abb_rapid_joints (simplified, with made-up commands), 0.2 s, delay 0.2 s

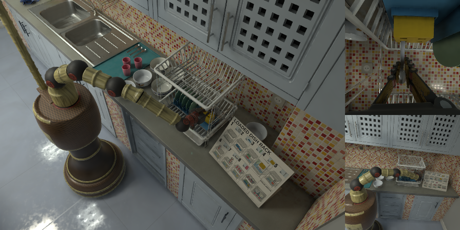R joints 65 58 33 27 87 61 -118, 637 -728 185, 96 0 -27, -2 100 -7, 13. Torso joints 267. Base. Camera -260 -1282 1424, 43 44 -79, 71 -70 0
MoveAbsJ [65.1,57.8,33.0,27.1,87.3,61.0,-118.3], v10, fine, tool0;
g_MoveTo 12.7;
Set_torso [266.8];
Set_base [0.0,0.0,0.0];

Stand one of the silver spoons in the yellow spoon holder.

MoveAbsJ [65.3,57.7,33.4,27.2,87.5,61.2,-118.8], v10, fine, tool0;
g_MoveTo 0.0;
